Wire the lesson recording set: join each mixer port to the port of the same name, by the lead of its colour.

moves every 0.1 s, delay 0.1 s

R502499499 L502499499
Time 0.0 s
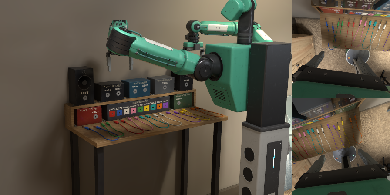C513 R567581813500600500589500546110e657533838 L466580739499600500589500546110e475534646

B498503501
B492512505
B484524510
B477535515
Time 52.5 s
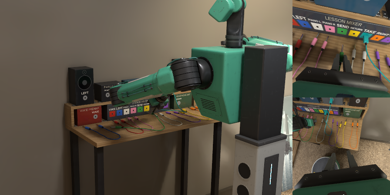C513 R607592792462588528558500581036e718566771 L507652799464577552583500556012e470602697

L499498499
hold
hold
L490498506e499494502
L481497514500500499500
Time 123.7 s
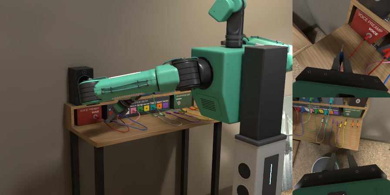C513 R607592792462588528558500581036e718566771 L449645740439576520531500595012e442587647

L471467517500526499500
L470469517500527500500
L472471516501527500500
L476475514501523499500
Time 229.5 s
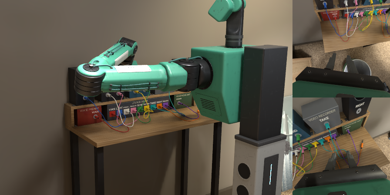C513 R557617811479576561595500532034e657575804 L472592700488588546597500525034e450564589

R531530536500517499500
R530530536500516500500
R530530535500516501500e512510495
R529528534501516500500e507506497
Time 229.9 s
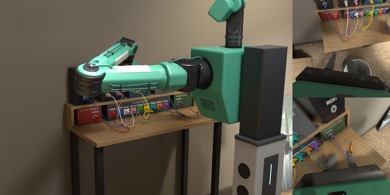C513 R571631827496577564600500506034e665582802 L472592700488588546597500525034e450564589

R525524529501514500500
R520520523500511500500
R511511513500506500500
R504504503
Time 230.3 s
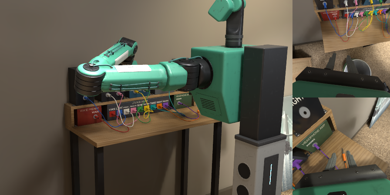C513 R580642840508577564599500487034e668585800 L472592700488588545597500525034e450564589

hold
hold
hold
R501509498500498500500
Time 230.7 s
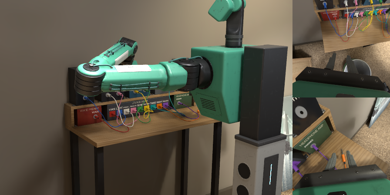C513 R581642840509576564599500487034e668585800 L472592700488588546597500525034e450564589

R502520495500495500500
R502526495500495500500
R502527496500496501500
R501523497500497501500e500508498
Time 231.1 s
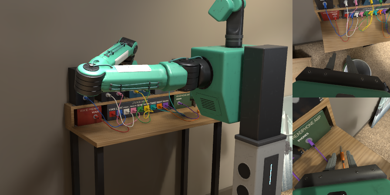C513 R581651838505576564600500493034e669588799 L472592700488588546597500525034e450564589

R502518498e497506499
R501510499e497503500
R501504499
hold
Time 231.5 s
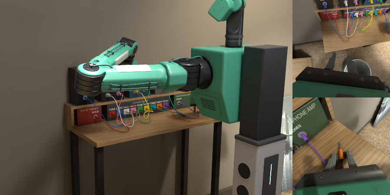C513 R581658838503576564600500494034e669591798 L472592700488588545597500525034e450564589

hold
hold
R501500500500500500466
hold
hold
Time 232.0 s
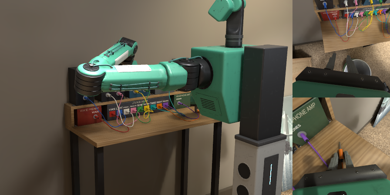C513 R581658838503576564600500494013e669591798 L472592700488588546597500525034e450564589

hold
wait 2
R500495494
R500487484
R500477477
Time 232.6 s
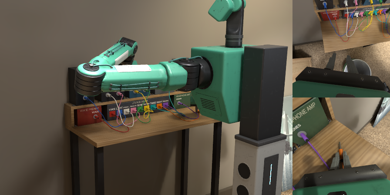C513 R581658837503577564600500495012e669591798 L472592700488588545597500525034e450564589

R499468476
R497462488500495500500
R495460507500487499500e512478501
R494463523500480500500e516474499
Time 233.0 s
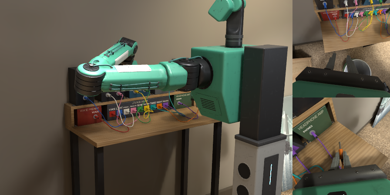C513 R580645829501576565600500498012e671587799 L472592700488588546597500525034e450564589

R492466532499477500500e520478497
R492469534499475500500e520484495
R492470533500475501500e517486495
R493474529500477501500e510487497
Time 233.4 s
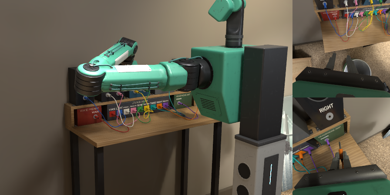C513 R576630841481577561595499531012e680578797 L472592700488588546597500525034e450564589

R494478524500481500500
R496485516500488500500
R498493507
R500497502501499500500
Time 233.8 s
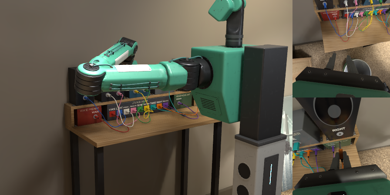C513 R574621852465577553583500556012e683573796 L472592700488588545597500525034e450564589

R500499499
hold
hold
hold
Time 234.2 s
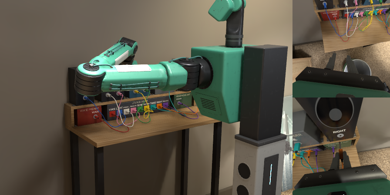C513 R573621852464577553582500557012e683573796 L472592700488588545597500525034e450564589

R498500509
R496501517
R495501515
R495499509
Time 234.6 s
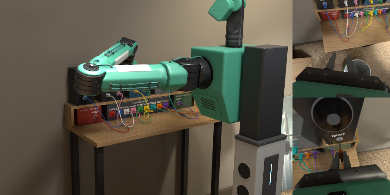C513 R572621857464577553583500556012e681574797 L472592700488588545597500525034e450564589

R496498506
R497498505500500501500
hold
hold
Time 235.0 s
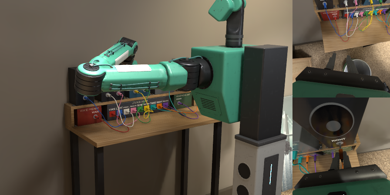C513 R570621860464577553583500556012e678574798 L472592700488588545597500525034e450564589

hold
R501499499500500500500
hold
R499499502
R497499505
R496499506
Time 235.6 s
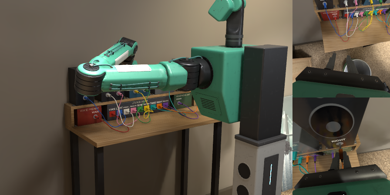C513 R570621861464577553583500556012e677574799 L472592700488588546597500525034e450564589

R496499506
R495499507
R495499507
R494499508
